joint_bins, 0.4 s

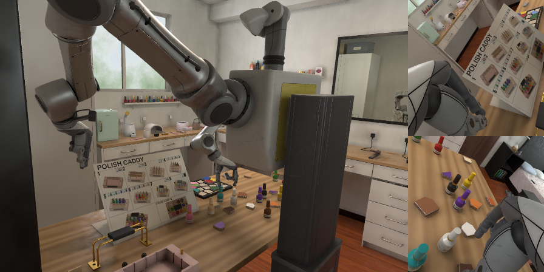R joints 81 38 -112 106 -83 83 31, 366 -188 118, -1 -2 -100, -65 -76 3, 35, tips 13 16 134, 16 86 135, 7 47 81, -11 44 72. L joints 32 125 -53 134 133 -23 -40, 405 453 330, 2 -2 -100, -75 66 -3, 0, tips 17 -41 133, 20 -54 135, 7 -47 74, -11 -44 65. Torso joints 842. Base. Camera -406 760 579, 69 -70 -19, -71 -71 3

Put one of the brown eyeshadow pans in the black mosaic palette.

118 90 114 132 92 128 126 86 128 128 128 128 128 128 128 128 128 128 128 128 127 128 129 129 127 128 129 0 128 128 128 128 128 128 128 128 128 128 128 128 128 128 128 128
